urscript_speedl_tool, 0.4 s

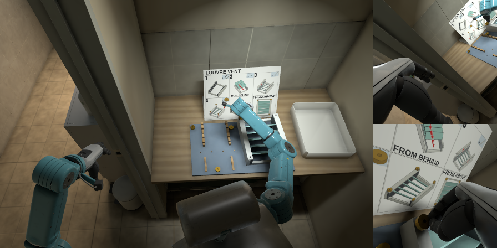R 274 1122 824, -1 100 1, 71 0 70, 0, tips 11 45 119, 19 54 122, 5 54 122. L -289 706 331, 0 100 0, -8 0 -100, 96, tips 15 12 123, 21 -106 124, 4 -106 125. Base. Camera 1216, -3 82 57, 100 4 0

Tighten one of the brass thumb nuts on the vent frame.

speedl(in_tool([-0.001, 0.000, -0.001, 0.00, -0.01, 0.08]), a=5) # right
rq_move(192) # right
set_thumb([-0.017, -0.058, 0.017]) # right
set_index([0.005, 0.044, 0.012]) # right
set_middle([-0.002, 0.028, 0.006]) # right
speedl(in_tool([0.000, 0.000, 0.000, 0.00, 0.00, 0.00]), a=5) # left
rq_move(0) # left
set_thumb([0.000, 0.000, 0.000]) # left
set_index([0.000, 0.000, 0.000]) # left
set_middle([0.000, 0.000, 0.000]) # left
set_base([0.000, 0.000, 0.002])
